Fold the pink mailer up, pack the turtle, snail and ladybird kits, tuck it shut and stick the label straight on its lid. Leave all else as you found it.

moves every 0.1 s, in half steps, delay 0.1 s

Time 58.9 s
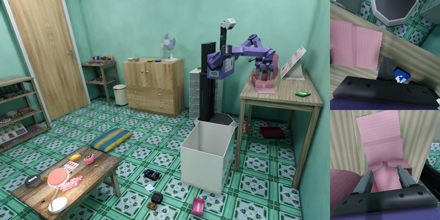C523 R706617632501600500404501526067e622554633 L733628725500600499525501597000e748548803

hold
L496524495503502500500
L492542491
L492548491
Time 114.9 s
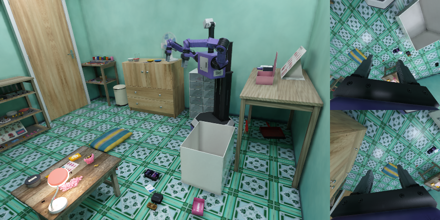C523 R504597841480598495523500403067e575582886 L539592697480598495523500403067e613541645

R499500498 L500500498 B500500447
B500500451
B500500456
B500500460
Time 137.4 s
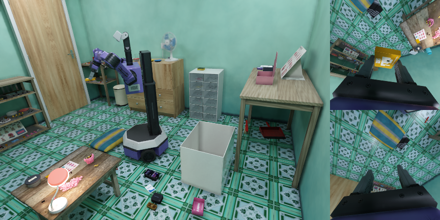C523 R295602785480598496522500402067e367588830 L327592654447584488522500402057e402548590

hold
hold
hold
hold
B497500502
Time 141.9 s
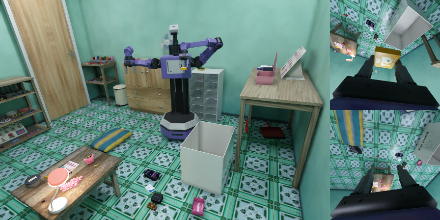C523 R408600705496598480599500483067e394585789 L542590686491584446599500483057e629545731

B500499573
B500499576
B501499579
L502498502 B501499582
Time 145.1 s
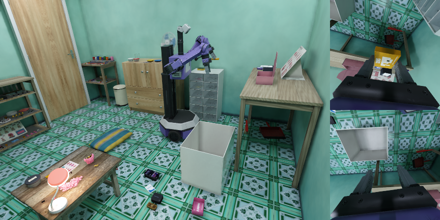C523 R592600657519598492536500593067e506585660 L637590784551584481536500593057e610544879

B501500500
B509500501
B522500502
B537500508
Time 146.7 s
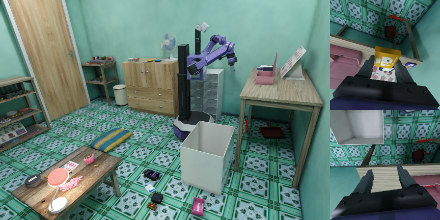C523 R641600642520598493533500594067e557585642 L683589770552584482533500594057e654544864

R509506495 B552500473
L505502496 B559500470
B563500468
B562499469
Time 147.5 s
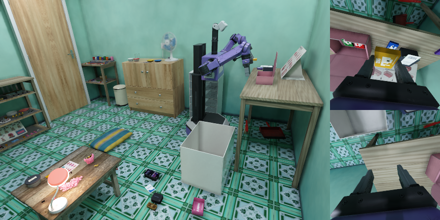C523 R664601615518598491546500589067e579585628 L724590736548584475546500589057e708544833

R497496504 L496498505 B513500489
hold
hold
hold
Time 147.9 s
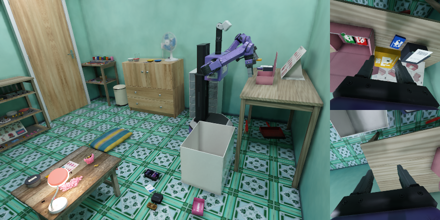C523 R665600610518598490549500587067e581585626 L729590729547584474549500587057e717544827

hold
R502502499 L502500499
hold
hold
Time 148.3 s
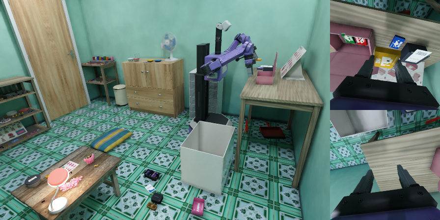C523 R665600611518598490549500587067e581585626 L729590730547584474549500587057e716544827

hold
hold
L502514458
L501528417500498500500
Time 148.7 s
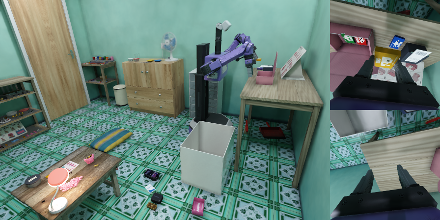C523 R665600611518598490549500587067e581585626 L729590730548584474549500587057e716544827

L504542381e515468372
L503546366500496500500e514476357
L502548361e512490353
L503546363497496499500e505500353
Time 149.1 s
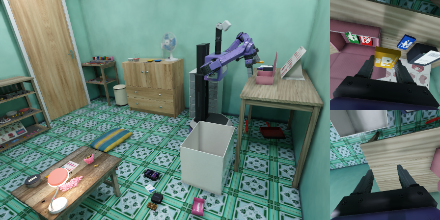C523 R665600611518598490549500587067e581585626 L730595715548584475548499588057e718540811

L503546363e499510356
L502548364497498499500e495520361
L503558370497498499500e494532366
L502572384e494542379
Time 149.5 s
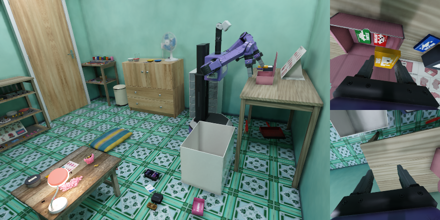C523 R665600611518598490549500587067e581585626 L730602693548584476546499589057e718540788

L501596419e501546408
L500614454e508544436
L499608482e511538459
L500588496e510530474
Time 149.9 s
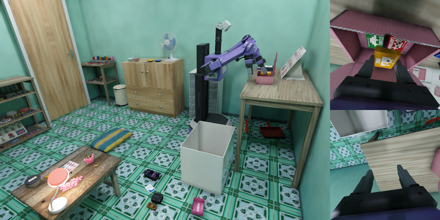C523 R665600611518598490549500587067e581585626 L731616678549584476545500590057e718547771

L498556501
L498528501500500500510
hold
hold
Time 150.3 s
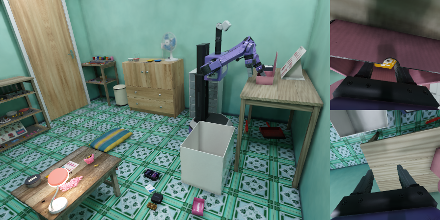C523 R665600611518598490549500587067e581585626 L731627678549584475545500589067e719551768

hold
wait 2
L501494502
L501456502
L501414502500500500497e492474523
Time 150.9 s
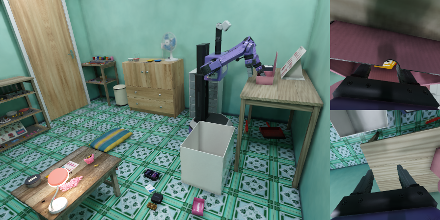C523 R665600611518598490549500587067e581585626 L731627678549584476545500589067e719551768

L501382506503500505500e491468533
L501378513507500512497e495472535
L503398526511500524500e502484533
L504424537517500534497e512496530
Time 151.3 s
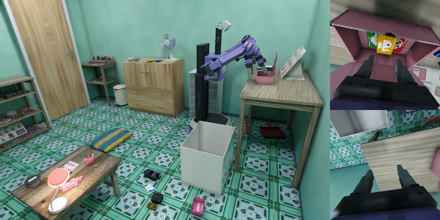C523 R665600611518598490549500587067e581585626 L731610679546586477545500589061e718546772

L504442544521500541500e516504525
R506496503500496500497 L504450548523502545497e517508518
R533486523500480504500 L508448555524508546500e518510515
R564472544500462509497 L514444561525516545497e518512515
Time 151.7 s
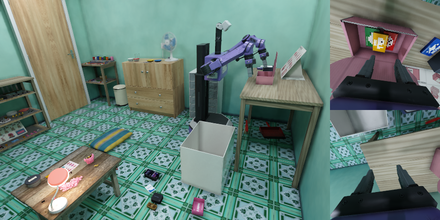C523 R666600611518598490548500588064e581585626 L731600686526596487545500589055e720546776

R591460564500448512500 L525440569525534541500e519514517
R605454572500440512497 L537438573523554533497e521516521
R607454575501438513500 L545442571516572521500e522516527
R607454576501436513497 L549446567510584510497e524518530
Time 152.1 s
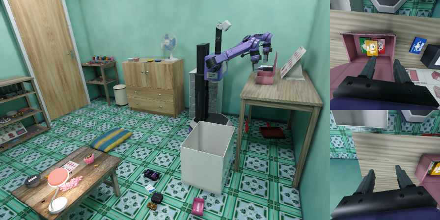C523 R679594620513599494522502597058e591572625 L735590696503600497562500579049e723548780

R607454576501436513500 L552452560505590504500e525520532
R608454575501436511497 L556458556503594501497e526524529
R607454573501436511500 L559466545499594498500e525528520
R608454570501434511497 L562474532495594498497e525534511
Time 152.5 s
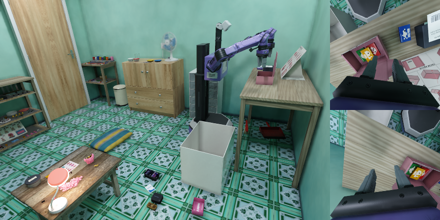C523 R696587632507600498487503599052e610558628 L744583706500600499592501539043e727551784

R607460557502428508500 L564488512493594499500e525542495
R606470542503422505497 L570498498489592501500e523550480
R597486517506416499500 L573508482487592501500
R586500493508412493497 L569514475487588501500
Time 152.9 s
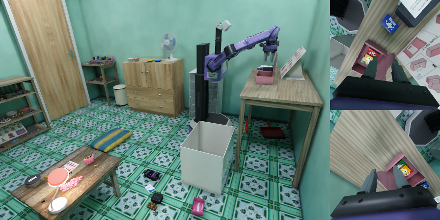C523 R713580641502600501450500586046e630553636 L754580708498600495599501489040e731557785

R576508476509410491500 L548512480491564500500e504528466
R566512467510416490497 L525508488e499510482
R545512475507438492500 L510502497497514499500
R525508484
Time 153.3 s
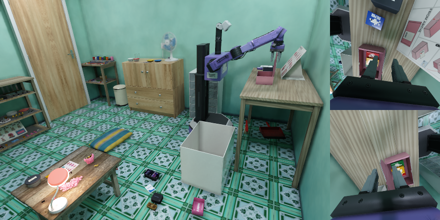C523 R724581638503600507418499558040e645557640 L761582705495599491590501457040e732563779

hold
hold
hold
hold
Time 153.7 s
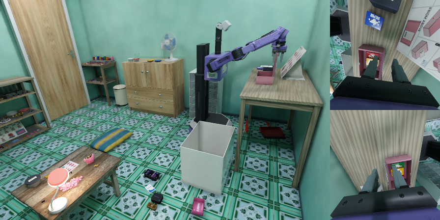C523 R728582636504599509411500545040e648560641 L762582705495599491590500455040e732563779

R501522502e495518487 L498522497
R500546504 L497546495
R501568506 L496568493
R501572506 L496572493
R501554506 L498554497
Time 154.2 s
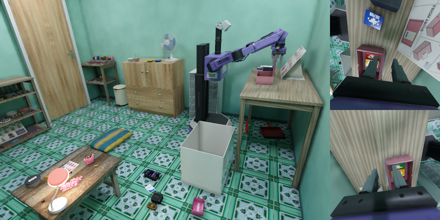C523 R728588637505599509411500545040e647563638 L761588704495599491590500456040e734566781

R500528504500500500492 L497530499500500500492
hold
R501502502500500500492 L498502501500500500492
R500500500
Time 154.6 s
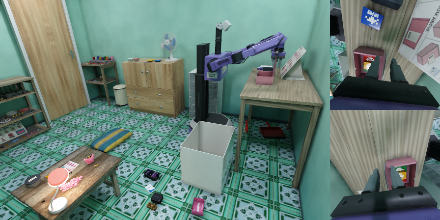C523 R728594638504599509411500545032e646566636 L761594704495599491590500456032e736569783

R500500500500500500492 L500500500500500500492
hold
R500500500500500500493 L500500500500500500493
hold
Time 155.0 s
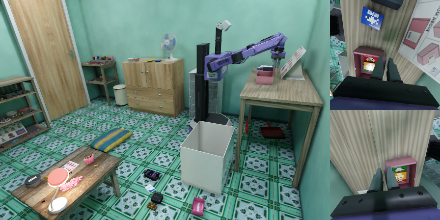C523 R728595638504599509411500545016e646566636 L761594704495599491590500456016e736569783

R500500500500500500497 L500500500500500500497
hold
R500500500500500500497 L500500500500500500497
hold
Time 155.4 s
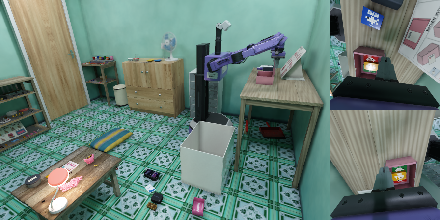C523 R728595638504599509411500545002e646566636 L761594704495599491590500456003e736569783

R498500501500504500500 L498500501500496500500
R491500505500522500500 L490500503499478498500
R484500512499544498500e472494486 L481500506499456498500e504490523
R478500517499560498500e462490482 L474500507499440498500e501488531
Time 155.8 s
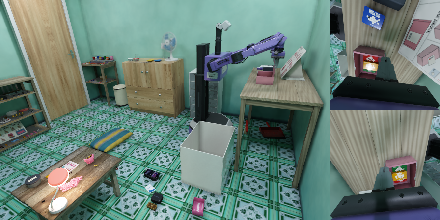C523 R727595638505599509413500550002e645566635 L760594704496599490592500461002e736569783

R475500521499568498500e459488484 L469500506499432498500e499482531
R477500524501572497500 L468500504499428498500e497478527
R479500528501572497500 L466500501497428499500
R480500530501572497500 L465500499497428499500
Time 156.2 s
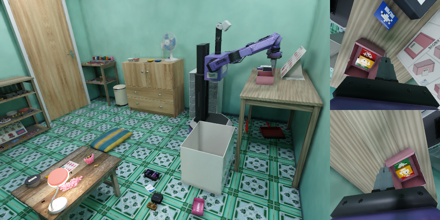C523 R724595641509599506437501578002e639564633 L756595705501599489600499497002e736567788

R484500532501572497500 L464500497497428499500
R486500533501572497500 L464502493497428499500e485468506
R489502534500572496500 L466502489496428497500e484468500
R491502533502572495500 L467502486496428497500e482468496
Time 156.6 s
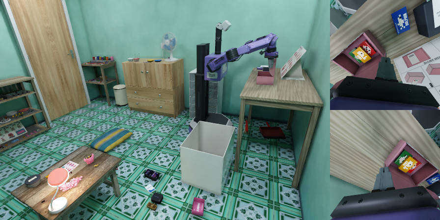C523 R721595646513599501473502596002e634560632 L750595705506599489593498536002e734561791

R492502534501572493500 L468502484494428497500e480466493
R496502534501572493500 L470504483494428497500e478466489
R499504535502572492500 L471504482493428495500e478466485
R502504536502572492500e497474515 L474504478491428496500
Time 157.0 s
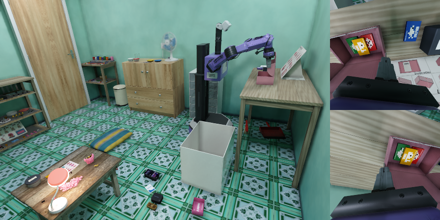C523 R720595651516599496513502599002e631556634 L745595702513599490572498570002e731556791

R502504533500568488500 L477504479490432494500
R496508525497550483500 L478508485487450489500
R490512519493528476500 L477514497485472481500
R483516514489510472500 L478518506485490474500
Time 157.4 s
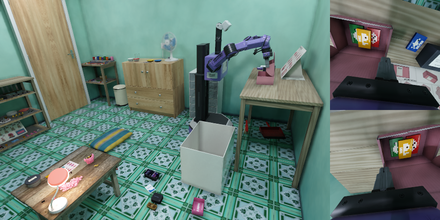C523 R720596656519598490544500590002e630551636 L742596699519598490546500589002e728551788

R481520511486504471500 L478520510483498470500
R480520509485500469500 L481522511485500469500e498494533
R480522509485500469500 L481522511485500469500e498494529
R482522508485500469500 L483524510485500469500e498494524
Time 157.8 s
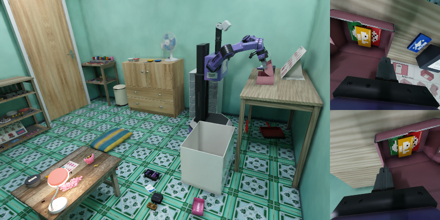C523 R717600658536591481548499588002e622552633 L738599700537591482542501591002e727548793

R484522509487500473500 L484524509484498472500e496492518
R488518507491500480500 L488518507489498481500
hold
R497504502498502497500
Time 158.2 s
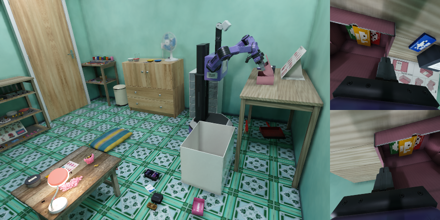C523 R715603659549583475547498588002e615555630 L736603702549583476542501591002e726547797

hold
R500500500
hold
L500500500500500500518
hold
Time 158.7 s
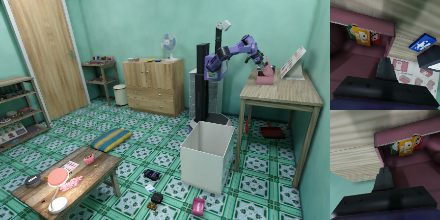C523 R714603659550583475547498588002e615555630 L736603702550583475542502591002e726547797

hold
hold
L491480508
L474446519501500502500
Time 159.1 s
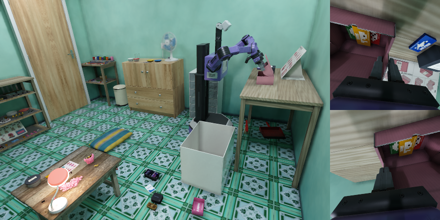C523 R714603659549583475548498588002e615555630 L736603702550583476542501591020e726547797

L471414535504502507492e476472534
L485394547508504514500e479478544
L502390540513504523495e483484530
L510390517516504528500e482482496
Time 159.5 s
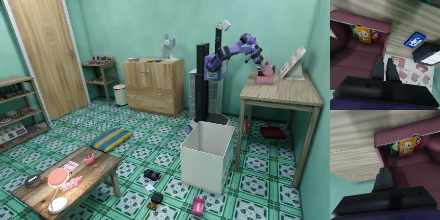C523 R714603659550583475548498588002e615555630 L732590707546586477543501590004e723544801

L506400478518504531497
L498416435517504530500
L489434403515502526500
L487444386514500524500e455496346
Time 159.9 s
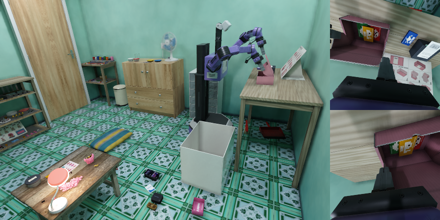C523 R714603659549583475548499588002e615555630 L733575703531594484545500590000e720540797

L482464398510500522500e457508361
L477490426507500517500e470514402
L475516459
L479530487
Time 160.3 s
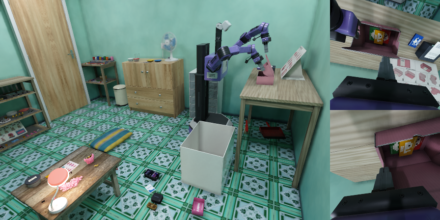C523 R714603659549583474548499588002e615555630 L730569688520598491545500589000e713540775

L484530500
L490522503
hold
hold
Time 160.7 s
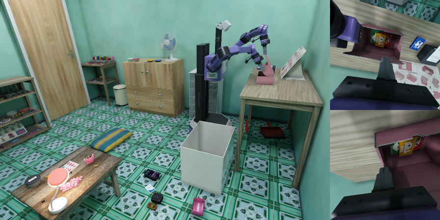C523 R714603659549583474548499588002e615555630 L727573688519598490545500589000e713541774

L500504500501500502500
hold
hold
hold
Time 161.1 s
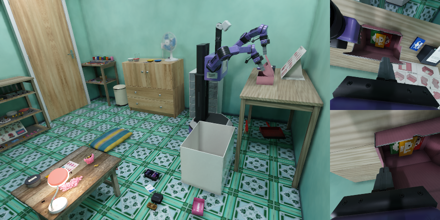C523 R714603659549583474548499588002e615555630 L727573688519598491545500589000e713541774

R504498500500502500518
R502494499502502499523
R487472501503492501500
R468452500505476504507e459522484
R463456487509448511500
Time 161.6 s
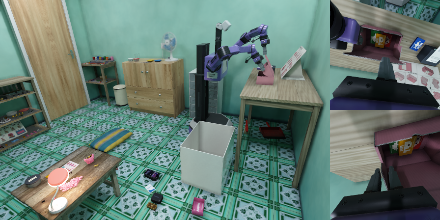C523 R714602659549583475548498588025e615555631 L727573688518598491545500589000e713541774

R466478468514424517508
R476502454516406521500
R484514452515398519509
R497526463509394511500e504556479
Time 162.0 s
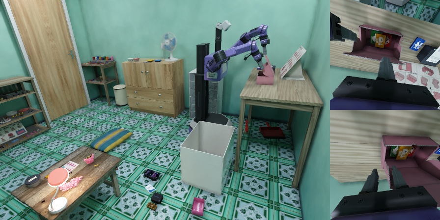C523 R709597656547588497516495599040e607564626 L727573688519598491545500589000e713541774

R509538475505392504510
R521550488500390496500
R531560499496392489510
R537564505494392485500
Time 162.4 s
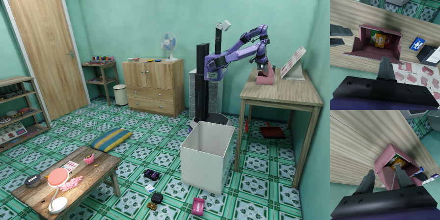C523 R709601651537590523466490593059e609571623 L727573688519598491545500589000e713541774

R536568507493400483500
R529562507495424487500
R520558507497452490500
R511550508e517524497
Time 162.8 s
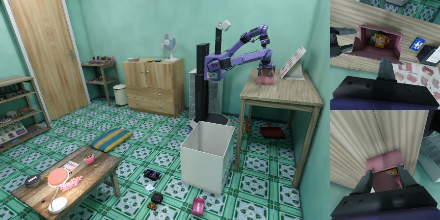C523 R715612651524589540417498555069e619575622 L727573688518598491545500589000e713541774

R507544508e507522496
R503530505
hold
hold
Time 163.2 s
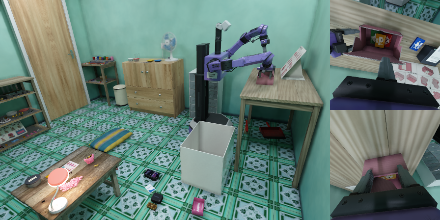C523 R716617652523588542412500547069e621578622 L727573688519598491545500589000e713541774

hold
L498508501497502495500
L493516504494504490500
L481526511490504483500
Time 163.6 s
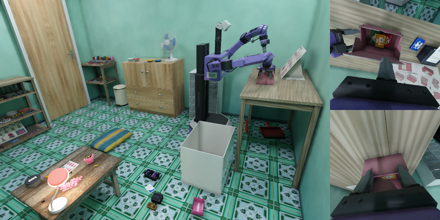C523 R716618652523587543412500547069e620578622 L727574688519598490545500589000e713541774

L474532515490504478500e509490545
L474530515489502476500e506490543
L481528511489500476500
L486528508488500479500
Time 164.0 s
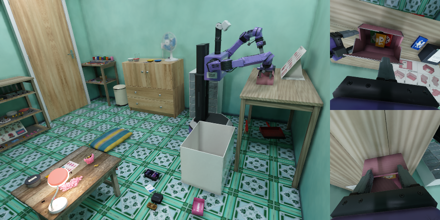C523 R716618652523587543412500547069e621579622 L723577690530594484547500588000e714539781

L490534506490500483500
L490546506493500488500
L490560506497500490500
L490578506500500496500e514510504
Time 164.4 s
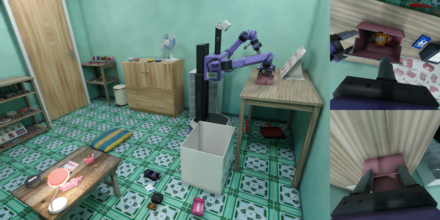C523 R716618652523587543412500547069e621579622 L719581692539589479547501588000e714537786

L490592506503500501500e520518498
L492602502505500509500e526526490
L496602500508500514500e528530484
L497590499511500519500e529532482
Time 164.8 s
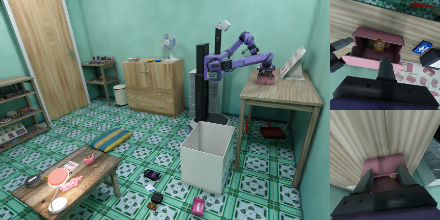C523 R716618653523587543412500548069e620579622 L717593694540589479547500588000e716539786

L501578497514500524500e529536479
L509564495515500531500
L516552491518500536500
L521538488519500538500
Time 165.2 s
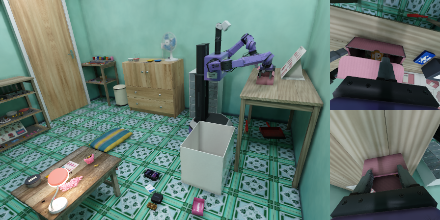C523 R716618653523587543412500548069e620579622 L716605694529594485546500589000e721544783

L523528487522500538500
L519524489521500537500
L516522491520500535500e516540468
L510528494514500529500
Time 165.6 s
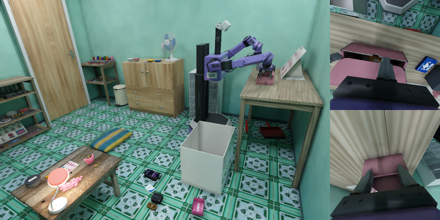C523 R716618653523587543412500548069e620579622 L718610692509599495547500589000e724550778

L507536496509500520500
L505538497506500510500
L503534498
L503524498
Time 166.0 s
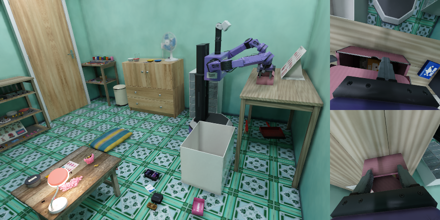C523 R716618653523587543412500548069e620579622 L719615692496600502546500589000e726555774

hold
hold
hold
R500480488497502504473
